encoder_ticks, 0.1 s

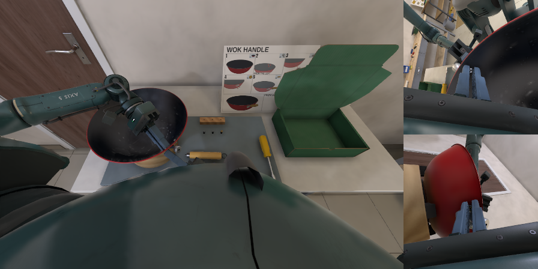R joints 16 16 -77 93 19 38 72, 280 156 966, 24 84 48, -44 -35 83, 7. L joints 49 67 -65 111 -50 78 -161, 298 176 984, -45 -72 -52, -3 60 -80, 7. Torso joints 446. Base. Head 12 55. Camera 100 15 1363, 56 12 -82, 21 -98 0
2228,2235,1177,3104,2259,2479,2864,7,2600,2815,1309,3313,1481,2937,215,7,446,0,0,2048,2185,2675

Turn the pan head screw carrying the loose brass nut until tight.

2247,2232,1154,3092,2290,2504,2941,0,2600,2815,1309,3313,1482,2937,216,0,446,0,0,2048,2185,2674
